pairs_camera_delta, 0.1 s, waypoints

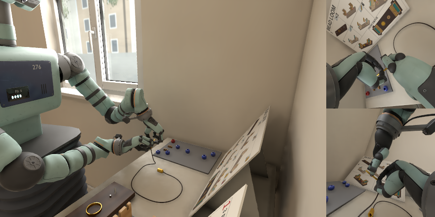R -41 155 715, 86 40 31, 50 -61 -61, 0, tips 14 31 91, 16 43 92, 5 38 53. L -39 143 738, -12 88 46, -96 -22 17, 0, tips 15 -33 90, 16 -44 92, 5 -37 53. Base. Camera 1242, 0 -96 -27

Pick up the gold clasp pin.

R: position x=+0 y=+0 z=+0 thumb thumb_x=+1 thumb_y=+11 thumb_z=-6 index index_x=+2 index_y=-9 index_z=-6 middle middle_x=+0 middle_y=+0 middle_z=+0 | L: position x=+0 y=+0 z=-1 thumb thumb_x=+1 thumb_y=-9 thumb_z=-5 index index_x=+1 index_y=+9 index_z=-6 middle middle_x=+0 middle_y=+0 middle_z=+0 | base forward=+0 left=-1 turn_left=+0.1
